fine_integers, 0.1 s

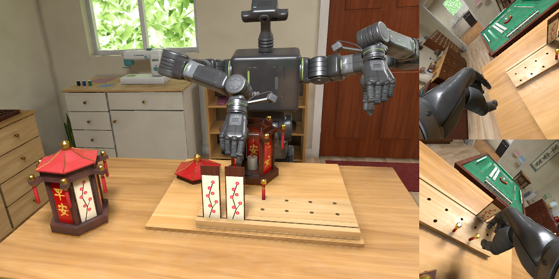R 613 -43 162, 6 -1 -100, 100 -1 6, 18, tips 15 24 124, 15 71 126, 6 44 74, -10 40 66, -21 39 60. L 506 317 290, 6 -1 -100, -100 0 -6, 18, tips 15 -23 124, 15 -70 126, 6 -43 74, -10 -40 66, -22 -39 60. Base. Camera 1505 74 589, -91 -21 -37, -20 98 -6
61282,-4317,16212,21995,21802,546,1837,1500,2369,12437,1485,7051,12576,644,4361,7434,-981,4000,6586,-2149,3881,5959,50624,31707,29011,-21970,21900,-718,1849,1518,-2333,12413,1503,-7047,12568,624,-4318,7431,-1005,-4001,6610,-2153,-3890,5978,0,0,0

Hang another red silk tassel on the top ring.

61974,-4068,13208,21877,21868,680,1810,1494,2289,12435,1483,7071,12531,638,4373,7458,-989,4023,6542,-2126,3876,5965,50617,31731,29006,-21947,21913,-744,1836,1516,-2356,12414,1485,-6998,12564,625,-4351,7401,-1011,-4004,6610,-2126,-3943,5930,-6,7,0
